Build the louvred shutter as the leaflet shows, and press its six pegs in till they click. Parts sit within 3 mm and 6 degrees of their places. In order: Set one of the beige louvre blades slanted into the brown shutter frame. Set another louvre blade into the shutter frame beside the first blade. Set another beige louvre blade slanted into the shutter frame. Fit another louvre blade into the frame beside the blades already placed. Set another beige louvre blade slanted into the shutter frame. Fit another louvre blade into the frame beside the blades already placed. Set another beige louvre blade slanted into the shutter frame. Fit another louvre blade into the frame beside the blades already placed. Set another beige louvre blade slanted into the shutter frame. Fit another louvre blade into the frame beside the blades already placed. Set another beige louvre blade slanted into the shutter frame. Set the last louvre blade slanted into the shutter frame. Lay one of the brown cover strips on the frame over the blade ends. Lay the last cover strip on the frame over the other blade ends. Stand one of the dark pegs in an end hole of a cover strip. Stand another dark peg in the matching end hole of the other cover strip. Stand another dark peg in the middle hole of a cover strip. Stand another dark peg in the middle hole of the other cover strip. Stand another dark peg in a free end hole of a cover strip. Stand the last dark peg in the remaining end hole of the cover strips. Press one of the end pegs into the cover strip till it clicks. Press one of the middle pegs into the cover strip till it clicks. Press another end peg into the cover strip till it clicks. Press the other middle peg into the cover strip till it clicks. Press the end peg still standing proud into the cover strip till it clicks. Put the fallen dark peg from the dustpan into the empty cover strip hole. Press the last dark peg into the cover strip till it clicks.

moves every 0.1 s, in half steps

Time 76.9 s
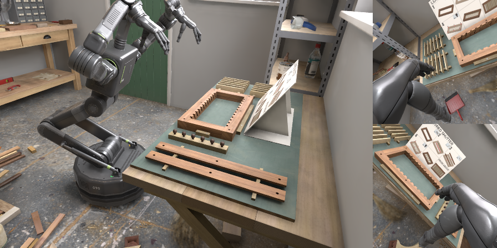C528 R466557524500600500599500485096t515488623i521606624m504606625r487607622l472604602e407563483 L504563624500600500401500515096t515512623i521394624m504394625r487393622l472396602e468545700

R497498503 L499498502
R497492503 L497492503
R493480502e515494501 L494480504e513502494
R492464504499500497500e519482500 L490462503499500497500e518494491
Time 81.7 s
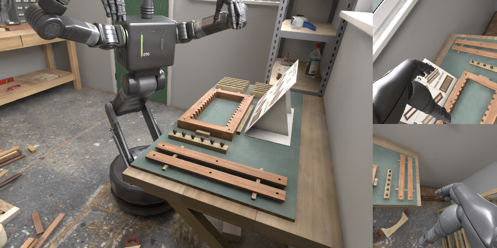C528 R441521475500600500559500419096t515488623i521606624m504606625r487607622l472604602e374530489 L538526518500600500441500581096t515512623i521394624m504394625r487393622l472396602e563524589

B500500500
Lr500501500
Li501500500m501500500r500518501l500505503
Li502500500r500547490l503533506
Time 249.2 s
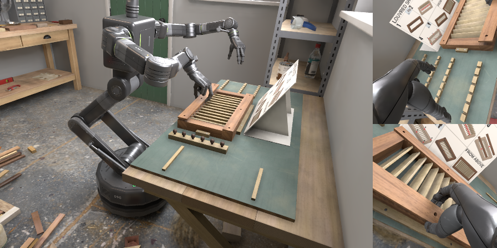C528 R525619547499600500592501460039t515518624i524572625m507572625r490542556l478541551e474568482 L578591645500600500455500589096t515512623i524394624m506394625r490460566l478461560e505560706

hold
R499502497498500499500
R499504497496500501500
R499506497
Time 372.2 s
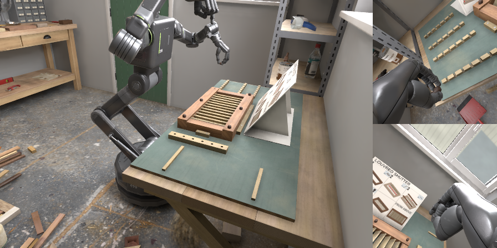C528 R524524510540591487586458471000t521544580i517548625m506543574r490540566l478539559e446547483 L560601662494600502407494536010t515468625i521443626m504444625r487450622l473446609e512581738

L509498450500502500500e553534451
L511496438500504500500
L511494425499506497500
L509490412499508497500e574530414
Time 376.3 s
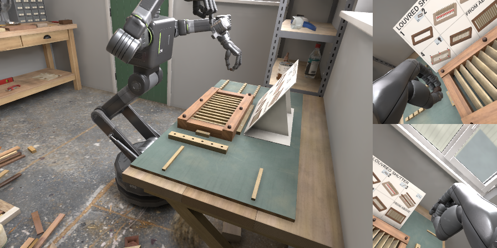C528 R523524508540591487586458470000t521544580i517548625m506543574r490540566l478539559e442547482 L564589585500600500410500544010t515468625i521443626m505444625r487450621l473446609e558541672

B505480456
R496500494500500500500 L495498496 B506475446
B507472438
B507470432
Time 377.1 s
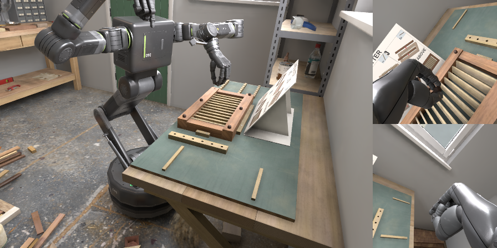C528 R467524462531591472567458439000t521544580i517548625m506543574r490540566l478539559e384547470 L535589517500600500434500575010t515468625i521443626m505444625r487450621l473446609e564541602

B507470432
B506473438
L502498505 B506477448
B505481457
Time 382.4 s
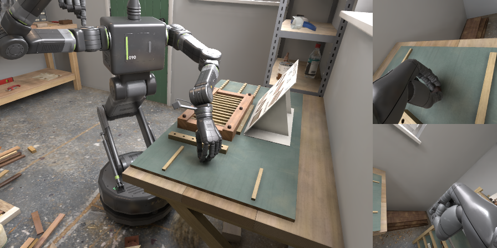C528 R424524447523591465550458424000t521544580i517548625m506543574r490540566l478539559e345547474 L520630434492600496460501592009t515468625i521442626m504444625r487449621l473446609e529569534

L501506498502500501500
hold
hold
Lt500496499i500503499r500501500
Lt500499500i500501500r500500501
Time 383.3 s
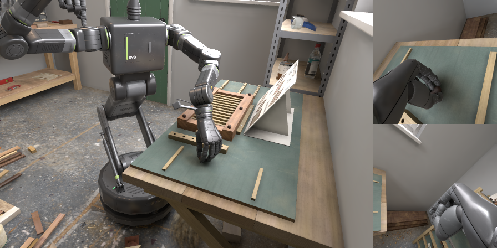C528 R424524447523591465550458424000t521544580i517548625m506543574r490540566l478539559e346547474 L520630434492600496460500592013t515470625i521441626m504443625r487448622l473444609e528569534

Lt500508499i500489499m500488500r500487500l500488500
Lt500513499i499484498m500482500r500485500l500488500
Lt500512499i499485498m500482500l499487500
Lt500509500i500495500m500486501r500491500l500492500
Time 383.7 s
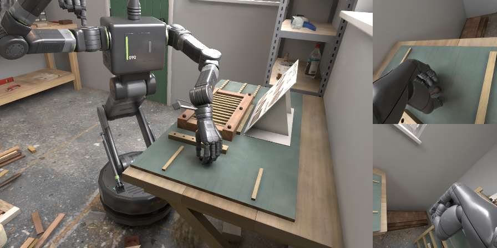C528 R424524447523591465550458424000t521544580i517548625m506543574r490540566l478539559e346547474 L520631434492600496460500592038t515481624i521426624m504429624r487433622l473431609e528570534

Lt500501500i500502501l500495500
Lt500495500l500498500
hold
Li500501500m501497502
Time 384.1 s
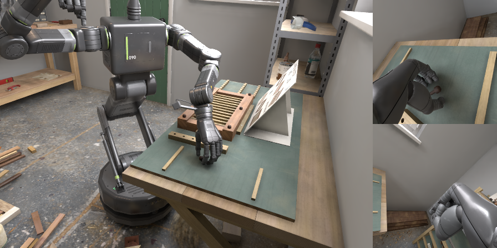C528 R424524448523591465550458424000t521544580i517548625m506543574r490540566l478539559e346547474 L520631434492600496460500592038t515480624i521428625m504424624r487428622l473426609e528570534

Lt500499501m500494502
Lt500496500i500503500m500498501
Lt500493499i500504499m500500501
Lm500501501
Lt500502500i500498500m500503501
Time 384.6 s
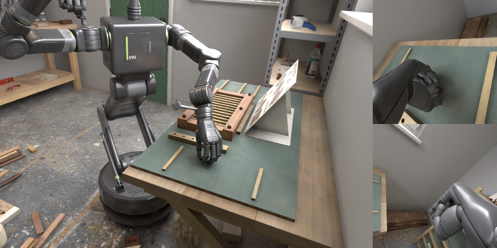C528 R424524447523591465550458424000t521544580i517548625m506543574r490540566l478539559e345547474 L520631434492600496460500592029t515473623i521432625m504425625r487428622l473426609e528569534

Lt500505501m500504501
Lm500504501
hold
Lm500504500
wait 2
Lm500505499
L498502499
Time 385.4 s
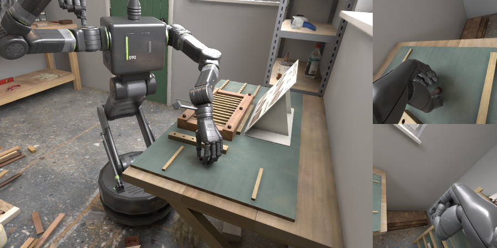C528 R424524447523591465550458424000t521544580i517548625m506543574r490540566l478539559e345547474 L520630434492600496460501592034t515478624i521429625m504428626r487428622l473426609e528569534

L498492499
L499478497m499502500
L499466496m500498500
L499460496m500497500
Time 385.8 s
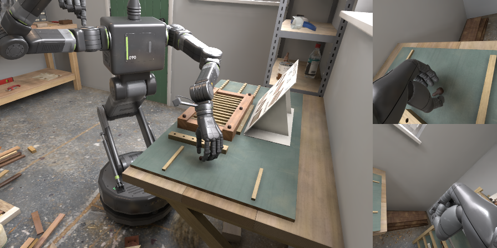C528 R424524447523591465550458424000t521544580i517548625m506543574r490540566l478539559e345547474 L520626434492600496460500592033t515478624i521429625m504431625r487428622l473426609e529567534

L499458496e511470504
L501466496
L499482497
hold
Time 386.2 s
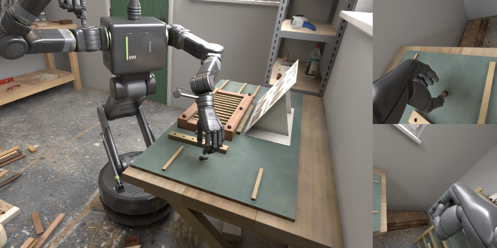C528 R424524447523591465550458424000t521544580i517548625m506543574r490540566l478539559e345547474 L520620434492600496460500592034t515478624i521429625m504429625r487428622l473426609e531563534

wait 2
Rt500500502i500503501
Rt499498518i498517504
Rt497481538i498538503
Rt495458540i498548499
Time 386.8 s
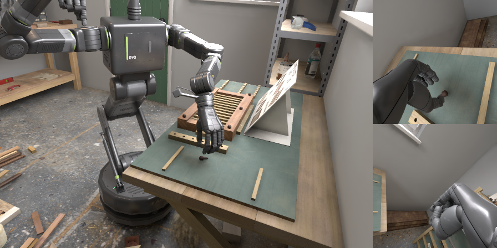C528 R424524447523591465550458424000t520541600i516565628m506543574r490540566l478539559e345547474 L520619434492600496460500592034t515478624i521429625m504429625r487428622l473426609e531563534

Rt496448524i500541495l501500500
Rt497463507
Rt499482498
Rt500493498
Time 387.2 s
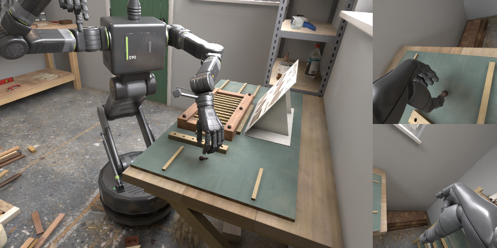C528 R424524447523591465550458424066t515491624i515601625m506543574r490540566l479539559e345547474 L520619434492600496460500592034t515478624i521429625m504429625r487428622l473426609e531563534

hold
Rt500498500
R510512495503500499500t499510501i499496500 L497492503t500505500i500495500m500494500r501495500l500495500
R535536491508502494500t499516501i499491500 L491470514501500496500t500511500i500489500m500489500r501489500l500490500
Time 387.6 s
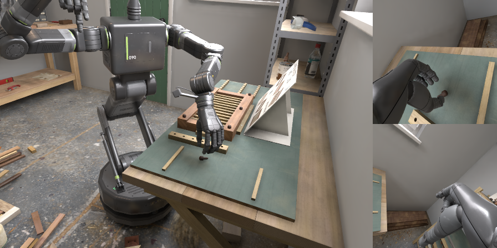C528 R424524447524591465550458424067t515489623i515599626m506543574r490540566l479539559e346547474 L520619435492600497460500592036t515479624i521428625m504428625r487427622l473425609e531563535

R555554487511502491500t500513501i500491500 L486444529503500492500t500515500i500485500m500485500r500485500l500485499
R562560486514502490500t500508499i500494499 L481426542505500491500t500517500i500483500m500483500r500483500l500486498
R564560486514502490500t500505499i500493499 L483420560505502491500t500518500i500483500m500483500r500484500l500487497e545442535
R562562487514502490500t500510500i500490500 L495426576505502493500t500518499i500486500m500482500r500484500l500488495e556444551
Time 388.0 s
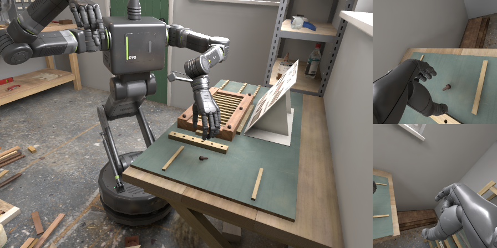C528 R435534446528592472546462420048t515503624i515590626m506543574r490540566l479539559e350551471 L517607442497600498460500592070t515495625i521410625m504410625r488409622l473409608e538554539

R563562488514502490500t500512500i500489500 L510442592t500514498i500490500m500486500r500486500l500490495e567456568
R563562488514502490500t500510500i500488500 L525462604503502499500i500493499m500492500r500492500l499493496
R562560486511502491500t500509500i500488500 L533478607i500496499l499494497
R562562486511502491500t500509500i500494500 L537482608
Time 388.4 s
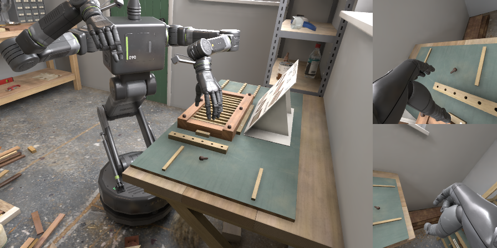C528 R450549444535592482542467415027t515517625i515574626m506543574r490540566l479539559e357557468 L521596465500600499461501592096t515512623i521395624m504394625r488394622l473399604e552548555

R562560487514502490500t500508500i500495500 L537484606
R562562487514502490500t501502499i501494499m500500499 L537484606502502501500e550490606
R562562487514502490500i500497500m500501500 L539484609e543486614
R562562487512502489500t500501500i500498500 L541486607504502501500
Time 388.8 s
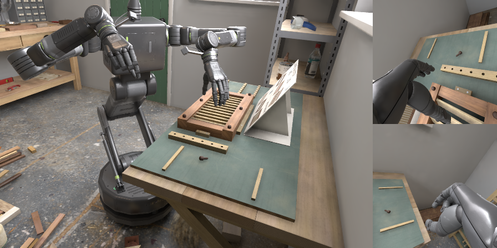C528 R464561442541591490539473412018t515523624i516567625m506543573r490540566l479539559e365564465 L529592487500600499462501592096t515512623i521395624m504394625r488394622l472396602e563546576

R562560487512502489500t500506499i500495499m500500499r500500499l500500499 L542486605
R562562487514502490500t500503501i499500500m500500501r501500500l501500500 L544488604502502501500
R562560486514502490500m500500501r500500501 L549490602
R562560486514502490500m500500501r500500501l500500501 L554494599
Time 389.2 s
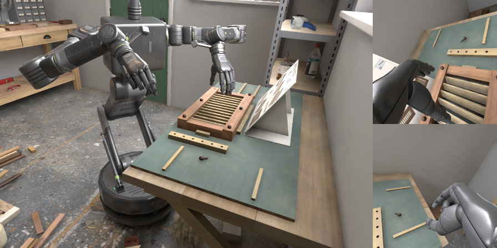C528 R477574440547588499536479409015t515526625i515567625m506544574r490540566l479539559e373571464 L539590510500600499462501593096t515512623i521395624m504394625r488394622l472396602e567547602

R562562487512502489500i500501500 L558494596502502501500
R562564487512502489500 L560496595
R562562487513502492500 L564498596
R562560487513502492500 L565500592
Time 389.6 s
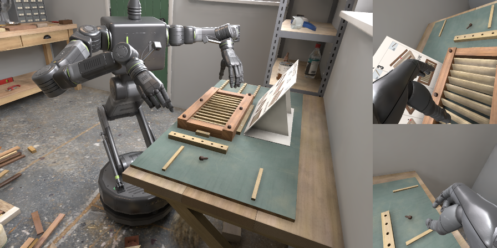C528 R491586438553585506534486407015t515525625i515568625m506544574r490540566l478539560e382578465 L551589530499600499463500593096t515512623i521395624m504394625r488394622l472396602e563550628

R562562487514502490500 L568500591
R562562487512504489500 L569500589
R562562486512504489500 L563500586
R562560487512502489500 L555500574e452516570
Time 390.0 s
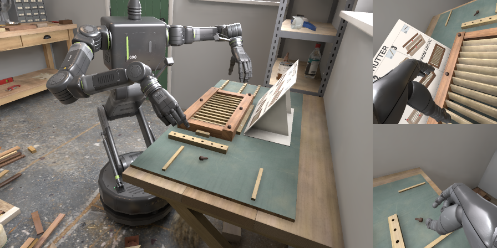C528 R504599437559580513532492405015t515525625i515568625m506544574r490540566l478539560e392585467 L565589550499600499463500593096t515512623i521395624m504394625r488394622l472396602e553553649

R560564487514502490500 L541500552e467516546
R557568488513502492500 L519500524
R550568490509502493500
R535578491506502494500
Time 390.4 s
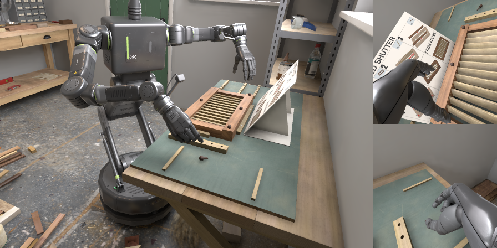C528 R516612435564575519530499405015t515525625i515568625m506544574r490540566l478539560e403591471 L571589557499600499463500593096t515512623i521395624m504394625r488394622l472396602e549555654

R520572492504502495500
R508558496
R503536499
R499518497
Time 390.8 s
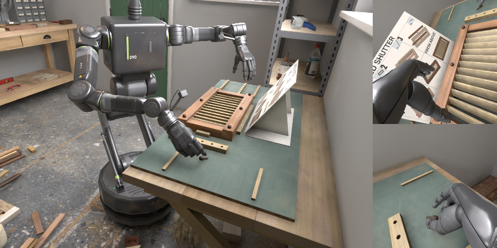C528 R519623435565573520530500405015t515525625i515568625m506544574r490540566l478539560e405595474 L571589557499600500463500593096t515512623i521395624m504394625r488394622l472396602e549555654

hold
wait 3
R499502496
hold
R499502496
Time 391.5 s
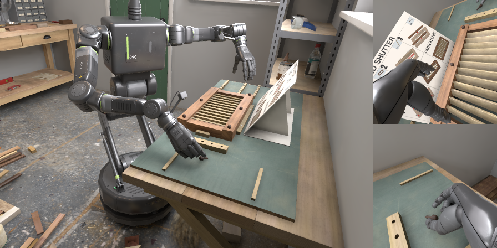C528 R519625435565573520530500404015t515525625i515568625m506544574r490540566l478539560e405595474 L571589557499600500463500593096t515512623i521395624m504394625r488394622l472396602e549555654

hold
hold
R499508496502494501500
R499516496502488501500
R498522493502490501500
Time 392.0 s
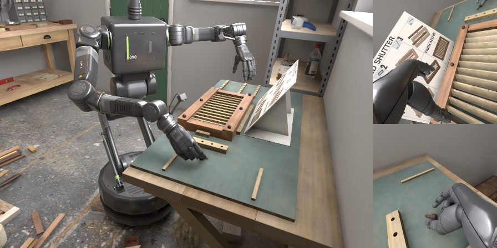C528 R519626434564573524534500406015t515525625i515568625m506544574r490540566l478539560e405595473 L571589557499600500463500593096t515512623i521395624m504394625r488394622l472396602e549555654

R499524496
R499526497500498500500
R498524499
R499516497
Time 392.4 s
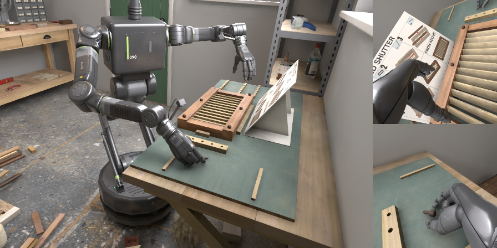C528 R519631434564573525536500407015t516525625i515568625m506544574r490540566l478539560e405596474 L571589557499600500463500593096t515512623i521395624m504394625r488394622l472396602e549555654

hold
Rt499500499
L501500496
hold
Rt499505500i500495500
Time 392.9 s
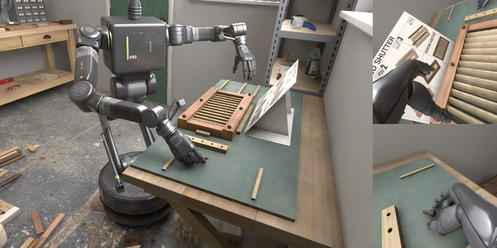C528 R519631434564573525536500407015t516525624i515568625m506544574r490540566l478539560e406596474 L571589557499600500463500593096t515512623i521395624m504394625r488394622l472396602e549555654

Rt499504500
Rt499504500i500495500
Rt499504500i500494500
Rt500504500i501494500
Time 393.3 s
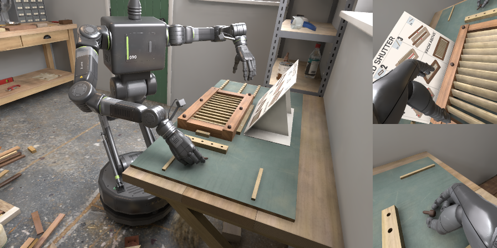C528 R519631434564573525536500407011t515528624i515564626m506544574r490540566l478539560e406596474 L571589557499600500463500593096t515512623i521395624m504394625r488394622l472396602e549555654

Rt500505500i501493500
Rt500505500i501492499
Rt499505500
Rt499504499i500495498m500500499r500500499l501500499
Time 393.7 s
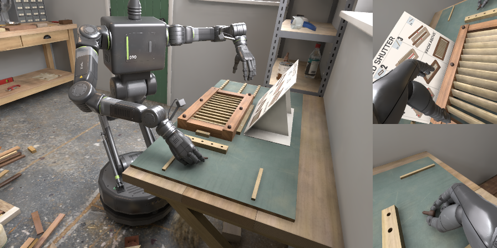C528 R519631434564573525536500407005t516531625i516558626m506544574r490540566l478539560e405596474 L571589557499600500463500593096t515512623i521395624m504394625r488394622l472396602e549555654

Rt500506498i501493498m500500497r500500497l501500497
hold
Rt499508498i501492498m500500497r500500497l501500497
Rm500500497r500500497l500500497
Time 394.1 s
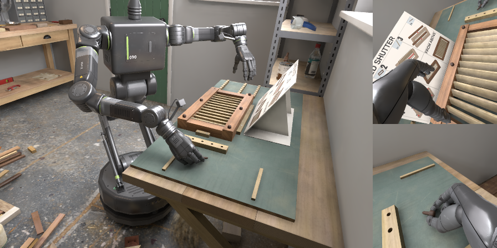C528 R519631434564573525536501407004t516531625i516557626m506544571r490540563l479539557e406596474 L571589557499600500463500593096t515512623i521395624m504394625r488394622l472396602e549555654

hold
Rm500500497r500501498l500501498
hold
hold
Rm500500498r500501499l500501499
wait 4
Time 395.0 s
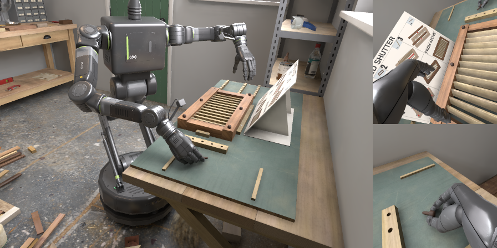C528 R519631434564573525536501407004t516531625i516557626m506544566r490541559l478541553e406596474 L571589557499600500463500593096t515512623i521395624m504394625r488394622l472396602e549555654

R501498498
R501484498
R501470496t500507498i501493498
R499462496m500500501l500500501
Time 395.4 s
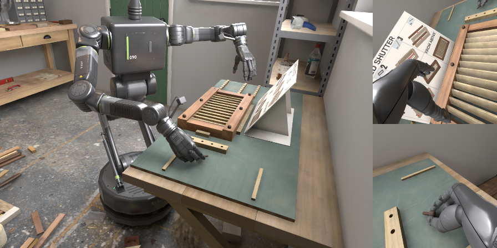C528 R519628434564573525536500407004t515531625i516558626m506544566r490541559l478541553e405595473 L571589557499600500463500593096t515512623i521395624m504394625r488394622l472396602e549555654

R499464496e499492496
R499464497i501493498r500500501e501492496
R501464498m500500501l501499501e502490494
R499464496
